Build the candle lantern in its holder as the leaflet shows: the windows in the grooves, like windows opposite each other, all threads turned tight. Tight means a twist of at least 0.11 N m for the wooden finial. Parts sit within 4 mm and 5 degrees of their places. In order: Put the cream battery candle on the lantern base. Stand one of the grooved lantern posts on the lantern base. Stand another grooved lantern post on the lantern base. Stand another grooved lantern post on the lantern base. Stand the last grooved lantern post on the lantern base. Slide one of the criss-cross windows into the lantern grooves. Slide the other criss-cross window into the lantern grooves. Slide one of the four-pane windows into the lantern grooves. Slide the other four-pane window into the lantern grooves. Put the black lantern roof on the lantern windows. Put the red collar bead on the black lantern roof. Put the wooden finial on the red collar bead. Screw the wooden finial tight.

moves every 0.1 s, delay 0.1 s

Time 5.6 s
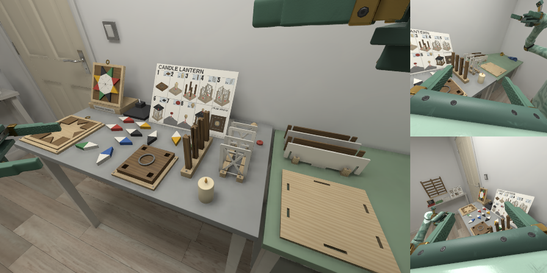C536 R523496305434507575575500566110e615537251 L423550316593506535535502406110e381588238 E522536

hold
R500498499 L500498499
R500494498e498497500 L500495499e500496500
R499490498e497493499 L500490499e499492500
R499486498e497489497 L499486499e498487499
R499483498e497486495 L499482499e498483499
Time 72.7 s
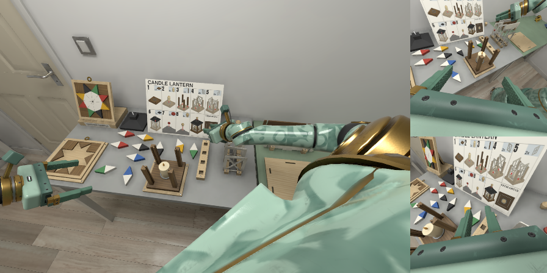C549 R505629378448556565577498564028e596574316 L409614312560557555568500426110e392583210 E462549

R528499510502481500500
R528499510502481500500
R528499509501481500500
R528499509501481500500
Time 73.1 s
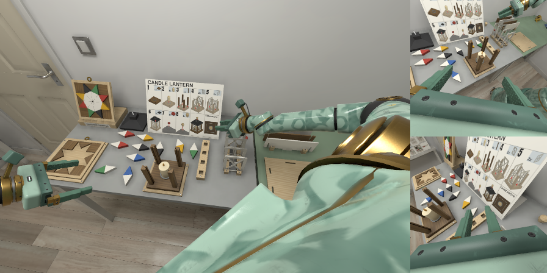C549 R516629383432554549556496583028e602560319 L409614312560557555568500426110e392583210 E462549

R528500509502481501500
R528501508502481501500
R526503507501482500500
R524508507501484500500
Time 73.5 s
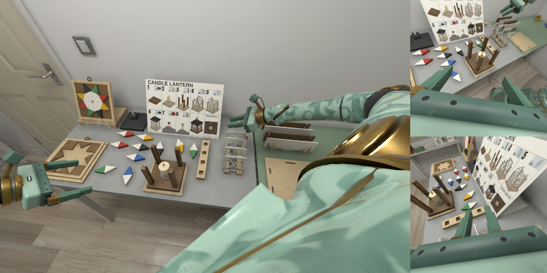C549 R529629387420553530531493595028e602556321 L409614312560557555568500426110e392583210 E462549

R517517504500489500500
R510525502500493500500
R504526501500496500500
R501521500
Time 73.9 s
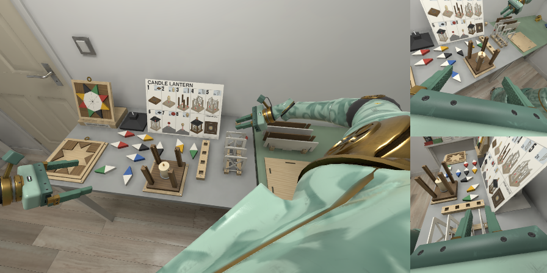C549 R536636389417553516514492599028e596565323 L409614312560557555568500426110e392583210 E462549

R500511499
R500504499
hold
hold
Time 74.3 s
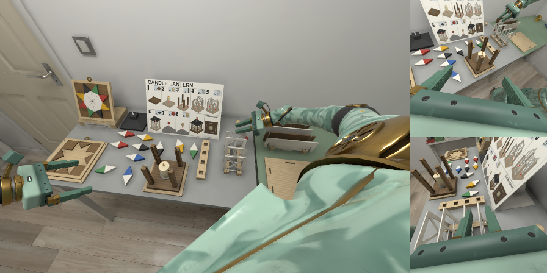C549 R537642389416553515512492599028e592570323 L409614312560557555568500426110e392583210 E462549

R496509501498501500500
R492518501497501501500
R492521500
R496518500499500500500
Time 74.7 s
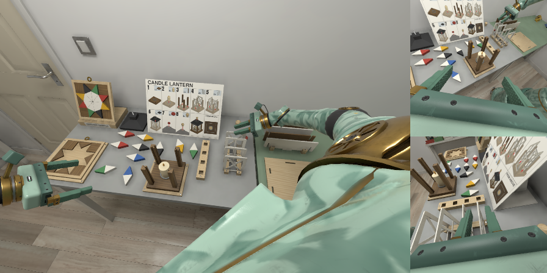C549 R535646389416553514513495599028e588573324 L409614312560557555568500426110e392583210 E462549

R499511500
hold
hold
hold
